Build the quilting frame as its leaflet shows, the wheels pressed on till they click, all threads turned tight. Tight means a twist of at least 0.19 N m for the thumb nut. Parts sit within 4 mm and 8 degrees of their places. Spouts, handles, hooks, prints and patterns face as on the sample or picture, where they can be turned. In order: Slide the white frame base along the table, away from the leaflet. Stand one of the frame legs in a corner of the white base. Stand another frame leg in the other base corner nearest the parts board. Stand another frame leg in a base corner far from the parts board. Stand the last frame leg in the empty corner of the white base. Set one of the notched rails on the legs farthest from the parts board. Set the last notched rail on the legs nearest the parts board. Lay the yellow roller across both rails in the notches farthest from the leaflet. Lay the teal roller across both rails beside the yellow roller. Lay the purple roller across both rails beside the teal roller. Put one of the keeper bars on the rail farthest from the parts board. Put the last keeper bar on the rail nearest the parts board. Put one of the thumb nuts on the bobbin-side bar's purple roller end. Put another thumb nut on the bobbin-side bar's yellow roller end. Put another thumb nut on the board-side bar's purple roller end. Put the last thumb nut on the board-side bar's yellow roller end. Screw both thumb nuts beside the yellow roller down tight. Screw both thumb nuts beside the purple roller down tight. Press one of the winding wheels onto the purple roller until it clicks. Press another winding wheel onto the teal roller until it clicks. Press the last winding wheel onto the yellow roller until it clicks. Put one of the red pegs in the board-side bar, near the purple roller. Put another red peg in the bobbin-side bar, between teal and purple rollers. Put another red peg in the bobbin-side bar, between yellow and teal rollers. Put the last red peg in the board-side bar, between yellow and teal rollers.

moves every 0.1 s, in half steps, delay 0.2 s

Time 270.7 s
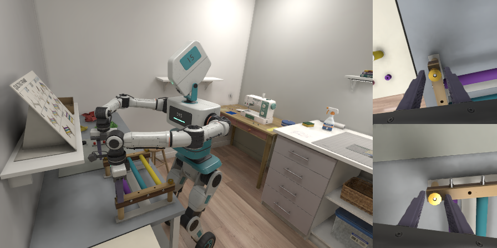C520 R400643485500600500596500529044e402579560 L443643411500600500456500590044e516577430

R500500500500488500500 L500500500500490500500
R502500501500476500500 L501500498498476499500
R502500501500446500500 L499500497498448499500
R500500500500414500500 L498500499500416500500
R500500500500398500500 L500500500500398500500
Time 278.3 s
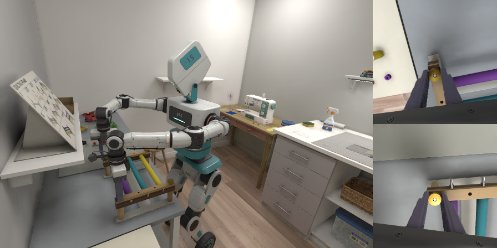C520 R400644485500600500596500529027e402580560 L443644411500600500456500590026e516578430

hold
hold
hold
hold
hold
hold
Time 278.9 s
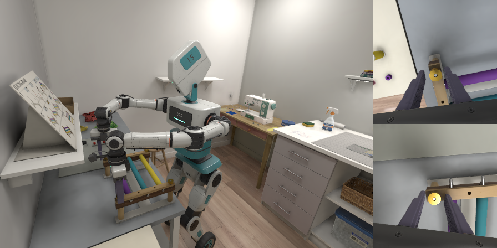C520 R400644485500600500596500529044e402580560 L443644411500600500456500590044e516578430

R498500499500490500500 L499500502500490500500
R498500499500478500500 L499500502500478500500
R500500500500448500500 L500500500500448500500
R499500502500414500500 L500500500500414500500
R499500502500398500500 L500500500500398500500
R500500500500394500500 L500500500500394500500e496490502
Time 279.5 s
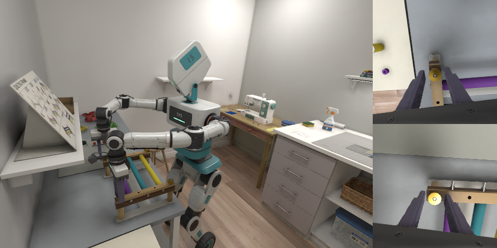C520 R400644485500600500587500549044e402580560 L443644411500600500438500578044e516578430

R500500500500394500500 L500500500500394500500
R500500500500394500500 L500500500500394500500
R500500500500394500500 L500500500500394500500
R500500500499394502500e499496504 L500500500500394500500
R500500500499394502500 L500500500499394502500
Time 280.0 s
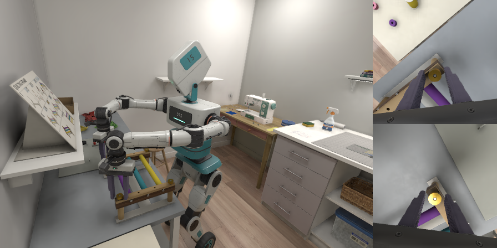C520 R400644485500600500507500600044e401581560 L443644411500600500400500491044e515577430

R500500500500394500500 L500500500499394502500
R500502500500394500500 L501500498500394500500
R500500500500394500500 L500500500500394500500
R500500500500394500500 L499500502500394500500
R500500500500394500500 L500500500500394500500
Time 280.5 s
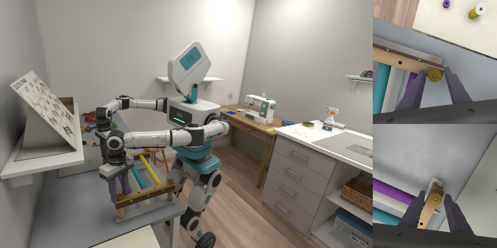C520 R400644485500600500419500559044e401581560 L443644411500600500455500411044e515576430

R500500500500392500500 L499500497500394500500e498490503
R500500500500394500500 L498500499499394502500
R500500500500394500500 L500500500499392502500
R500500500500394500500 L502500501500392500500
R500500500500394500500 L500500500500394500500
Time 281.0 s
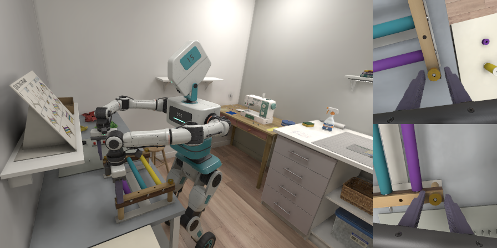C520 R400644485500600500407500463044e401582560 L443644411500600500551500414044e515574431

R500500500500394500500 L500500500500394500500
R500500500500394500500 L500500500500394500500
R500500500500394500500 L500500500500394500500
R500500500500394500500 L500500500500394500500
R500500500499394502500e500492500 L500500500500394500500
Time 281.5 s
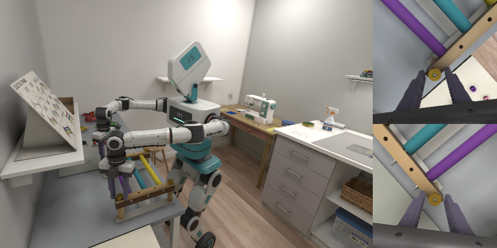C520 R400644485500600500482500402044e401583560 L443644411500600500600500498044e515573431

R500500500499394502500 L500500500500394500500e497488505
R500500500500394500500 L500500500500394500500
R500500500500394500500 L499498502500394500500
R500500500500396500500 L500500500500398500500
R500500500502430501500 L500500500500430500500
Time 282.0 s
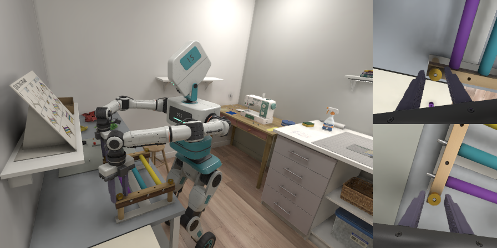C520 R400644485500600499574499432044e401582560 L443644411500600500555500584044e515571432

R500500500502472501500 L502500501500472500500
hold
hold
R500500500500502500475 L500500500500502500474
hold
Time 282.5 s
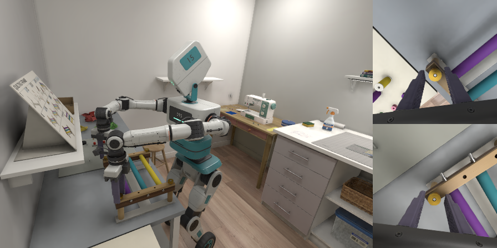C520 R400644485500600500598500478044e401583560 L443644411500600500506500600044e515570432

hold
hold
hold
hold
hold
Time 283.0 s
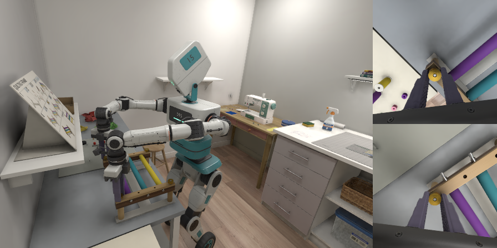C520 R400644485500600500597500478025e401583560 L443644411500600500507500600027e515570432

R503500499498508499490 L499500497500508500500
R503500499498522499500 L499500497500522500500
R503500499498554499500 L499500497500554500500
R503500499498586499500 L499500497500586500500
R503500499498602499500 L499500497500602500500
R503500499498606499500 L499500497500606500500
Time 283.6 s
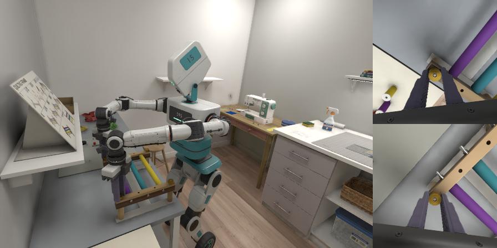C520 R400644485500600500587500450025e401583560 L443644411500600500535500594027e515570432

R503500499498608499500 L499500497500608500500
R503500499498608499500 L499500497500608500500
R503500499498608499500 L499500497500608500500
R503500499498608499500 L499500497500608500500
R503500499498608499500 L499500497500608500500
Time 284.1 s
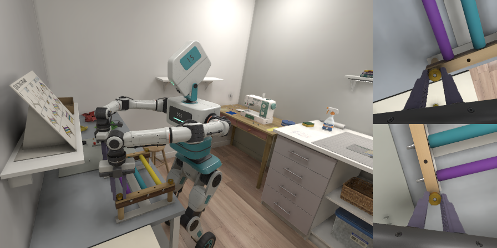C520 R400644485500600500505500400025e401583560 L443644411500600500598500521027e515573431

R503500499498606499500 L501500498500608500500
R503500499498606499500e499492504 L501500498500606500500
R503500499498608499500 L501500498500606500500
R503500499498608499500 L501500498500608500500
R503500499500608500500 L501500498500608500500e496500499
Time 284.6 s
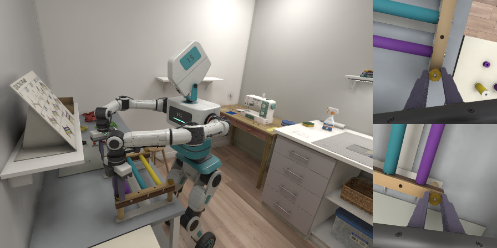C520 R400644485500600500418500443025e401582560 L443644411500600500570500428027e516574430

R503500499500608500500 L501500498500606500500
R503500499500608500500 L501500498500606500500
R503500499500606500500 L501500498498606499500
R503500499500606500500 L501500498498606499500
R503500499500608500500 L499502497500606500500
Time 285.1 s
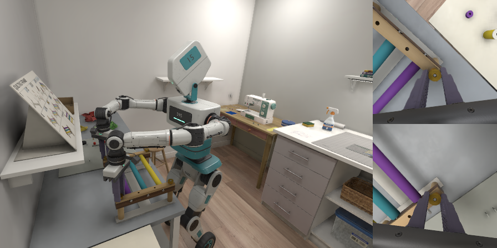C520 R400644485500600500408500539025e402581560 L443644411500600500476500403027e516575430

R503500499500608500500 L499502497500606500500
R503500499500608500500 L499502497498606499500
R503500499500608500500 L499502497498606499500
R503500499500608500500 L499502497500606500500
R503500499500606500500 L499502497500606500500
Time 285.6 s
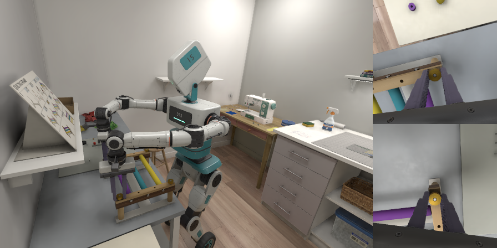C520 R400644485500600500484500599025e401581560 L443644411500600500405500469027e516577430

R503500499500606500500e501490503 L499502497498608499500
R503500499500608500500 L499502497500608500500
R503500499500608500500 L499502497500606500500
R503500499500604500500 L499502497498602499500
R503500499500572500500 L499502497500570500500
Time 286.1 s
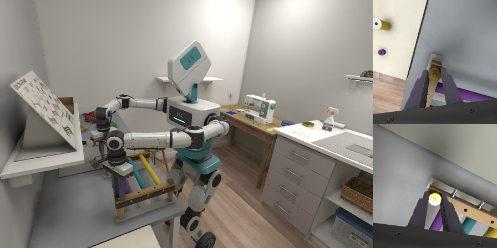C520 R400644485500600500575500566025e402580560 L443644411500600500423500564027e516578430

L499502497500528500500
R503500499500506500500
hold
R500500500 L500500500500500500500
hold
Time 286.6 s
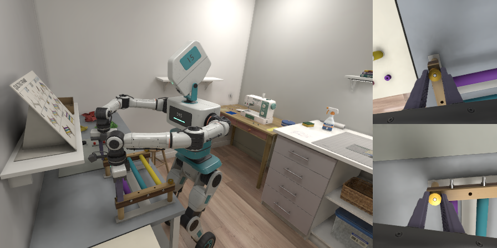C520 R400644485500600500595500530025e402580560 L443644411500600500456500590027e516579430

hold
hold
R500500500500500500519 L500500500500500500517
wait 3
L500500500
hold
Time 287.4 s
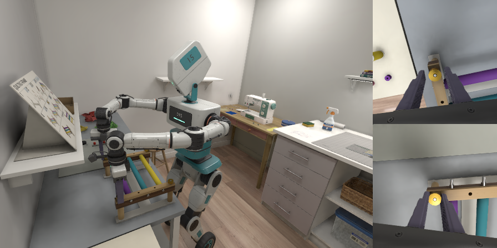C520 R400644485500600500595500530025e402580560 L443644411500600500456500590044e516579430

hold
R500500500500492500500 L500500500500492500500
R501500498500482500500 L498500499500480500500
R503500499500454500500 L498500499498454499500
R502500501500422500500 L500502500500422500500
